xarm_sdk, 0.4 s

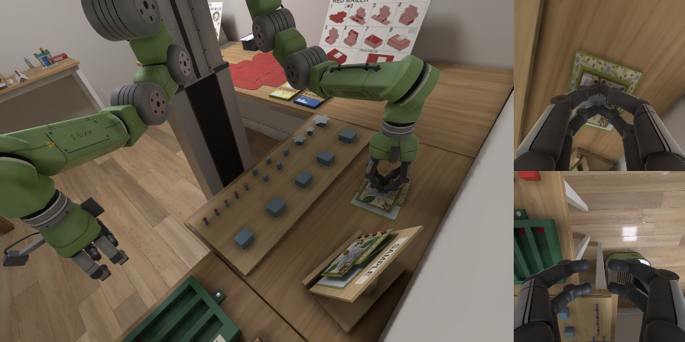R 300 -515 910, 0 4 -100, -100 -1 0, 22, tips 18 -19 131, 18 19 130, -18 19 131, -18 -19 130. L 594 36 827, 1 -3 -100, 91 42 0, 0, tips 18 7 147, 18 -6 147, -18 -7 147, -18 5 147. Base. Camera 731 -429 1312, -60 43 -67, 70 69 -18
right.set_servo_cartesian([299.8, -515.4, 910.1, 180.0, 2.0, -89.7])
right.set_gripper_position(150)
right.move_thumb(18.4, -19.3, 130.7)
right.move_index(18.4, 19.0, 130.4)
right.move_middle(-18.4, 19.4, 130.9)
right.move_ring(-18.4, -18.9, 130.2)
left.set_servo_cartesian([594.0, 36.3, 827.3, -179.8, 2.0, 114.7])
left.set_gripper_position(0)
left.move_thumb(18.2, 6.7, 146.6)
left.move_index(18.4, -5.5, 147.0)
left.move_middle(-18.4, -7.5, 146.5)
left.move_ring(-18.4, 4.8, 147.1)
base.move(0.0, 0.0, 0.0)

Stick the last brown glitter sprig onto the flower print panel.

right.set_gripper_position(147)
right.move_thumb(18.4, -20.0, 130.9)
right.move_index(18.4, 19.1, 130.4)
right.move_middle(-18.4, 19.4, 130.1)
right.move_ring(-18.4, -18.9, 130.1)
left.set_servo_cartesian([593.3, 37.0, 818.6, -179.8, 2.0, 114.7])
left.move_thumb(18.2, 2.2, 145.0)
left.move_index(18.4, 1.2, 144.4)
left.move_middle(-18.4, -1.1, 144.0)
left.move_ring(-18.4, -1.8, 144.5)
base.move(0.1, 0.1, 0.0)
